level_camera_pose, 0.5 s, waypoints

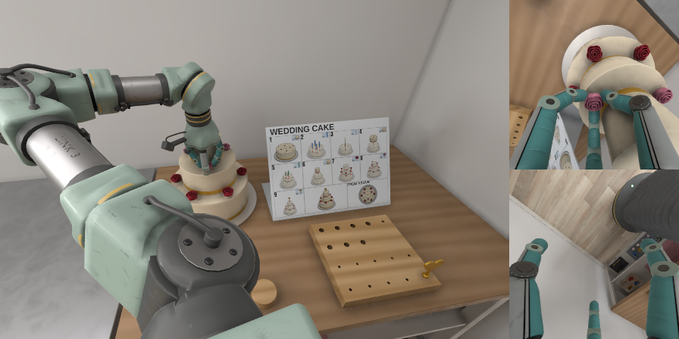R 461 253 -294, 0 100 0, -34 0 94, 142, tips 0 -82 147, 71 41 147, -71 41 147. L -136 402 553, -2 99 13, -94 -7 34, 24, tips 0 19 147, 17 -10 146, -18 -11 147. Base. Head 70 37. Camera 611, 0 60 80, 100 0 0
R615563177500600500466500594142t500500500i500500500m500500500 L466601388498599513406493534024t500500500i500500500m500500500 B500500500 E500500

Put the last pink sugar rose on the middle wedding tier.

L467595387498599513407493535038t500509500i508496500m493496500 E499500
